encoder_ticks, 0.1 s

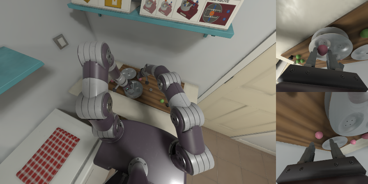R joints -32 55 20 51 17 25 -23, 590 178 104, 35 37 -86, -67 74 5, 50. L joints 17 11 34 113 62 25 -125, 408 208 126, 26 -31 -92, 77 64 0, 33. Torso joints 785. Base. Head 18 57. Camera 9 23 767, 51 16 -84, 30 -95 0
1682,2673,2271,2631,2244,2337,1790,50,2239,2178,2436,3329,2755,2329,625,33,785,0,0,2048,2248,2700

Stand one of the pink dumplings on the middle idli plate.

1694,2755,2253,2550,2281,2349,1675,50,2240,2178,2436,3330,2755,2329,624,33,785,0,0,2048,2248,2700
